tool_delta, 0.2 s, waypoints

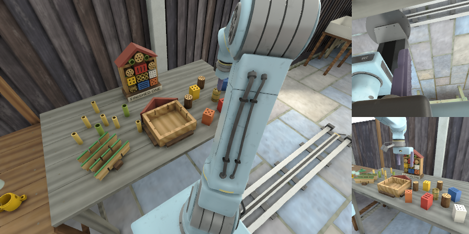R 184 427 558, 0 100 0, 85 0 53, 72. Base. Camera 716, 0 74 67, 100 0 0

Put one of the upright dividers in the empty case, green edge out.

R500500500500500500460
